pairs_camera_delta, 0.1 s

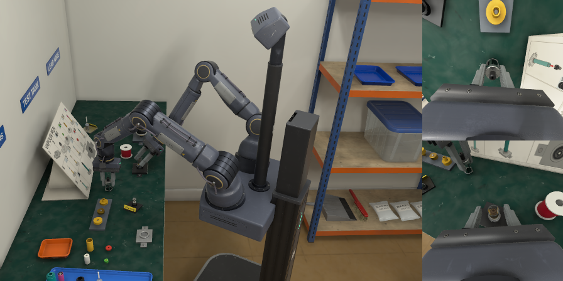R -337 95 1994, -67 74 -2, -52 -45 72, 50. L -451 186 1857, -5 86 50, -100 -6 0, 31. Base. Camera 1159, 5 -86 -50

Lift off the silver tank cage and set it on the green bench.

R: position x=+0 y=-1 z=+1 | L: position x=+0 y=+0 z=+1 rotation rx=+0.1 ry=+0.0 rz=+0.0 grip=-30 | base forward=+0 left=+0 turn_left=+0.0
